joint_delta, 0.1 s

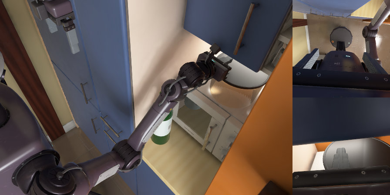R joints 51 -5 2 85 13 -58 -14, 789 -227 440, 97 -4 -23, -4 -100 0, 0. L joints 169 16 -124 79 46 115 -82, 309 23 634, 0 0 -100, 0 -100 0, 110. Torso joints 832. Camera 117 -536 1040, 42 48 -77, 75 -66 0

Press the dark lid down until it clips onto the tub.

R561497506398492515509500 L501501501501499500500500
